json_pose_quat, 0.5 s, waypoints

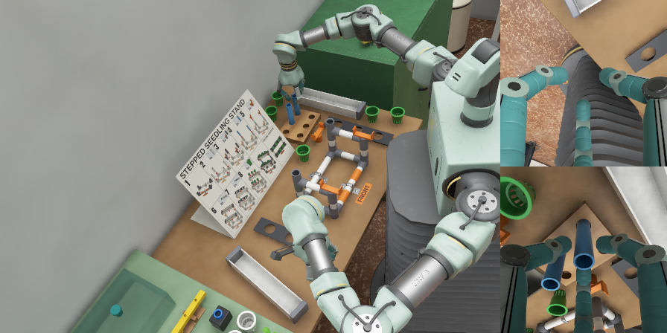R 524 -513 109, -1 0 -100, -100 6 1, 31, tips 0 -23 146, 21 12 146, -21 12 146. L 413 238 201, -2 0 -100, 80 -60 -2, 40, tips 0 28 146, 24 -14 147, -24 -14 147. Base. Camera 287 826 1329, 23 -62 -75, -97 -12 -20
{"right": {"position": [0.524, -0.513, 0.109], "rotation": [0.003, 0.684, -0.730, -0.001], "gripper": 0.031, "thumb": [0.000, -0.023, 0.146], "index": [0.021, 0.012, 0.146], "middle": [-0.021, 0.012, 0.146]}, "left": {"position": [0.413, 0.238, 0.201], "rotation": [0.003, -0.895, -0.446, 0.011], "gripper": 0.040, "thumb": [0.000, 0.028, 0.146], "index": [0.024, -0.014, 0.147], "middle": [-0.024, -0.014, 0.147]}, "base": [0.000, 0.000, 0.000]}

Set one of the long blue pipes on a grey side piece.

{"right": {"gripper": 0.014, "thumb": [0.000, -0.013, 0.146], "index": [0.013, 0.007, 0.146], "middle": [-0.013, 0.007, 0.146]}, "left": {"thumb": [0.000, 0.027, 0.146], "middle": [-0.024, -0.015, 0.147]}}
